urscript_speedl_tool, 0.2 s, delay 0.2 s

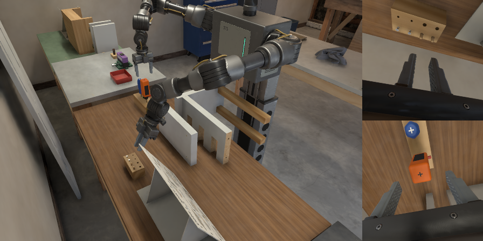R -223 667 1398, 0 100 0, 85 0 52, 77. L -198 776 871, -46 85 -26, 54 3 -84, 23. Base. Camera 937, -1 59 81, 100 1 0

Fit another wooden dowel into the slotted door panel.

speedl(in_tool([0.000, 0.000, 0.000, 0.00, 0.00, 0.00]), a=5) # right
rq_move(77) # right
speedl(in_tool([-0.002, -0.004, 0.002, 0.01, -0.03, 0.03]), a=5) # left
rq_move(201) # left
set_base([0.000, 0.000, 0.00])
